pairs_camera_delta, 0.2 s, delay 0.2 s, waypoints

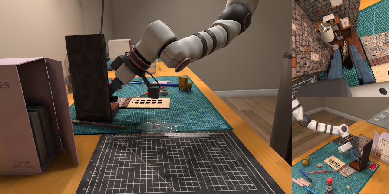R -111 -1 552, -68 65 33, 16 -31 94, 23. Camera 228, -4 -95 -31

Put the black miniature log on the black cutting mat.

position x=+13 y=-19 z=-8 rotation rx=+0.0 ry=+0.1 rz=+0.1 grip=-11
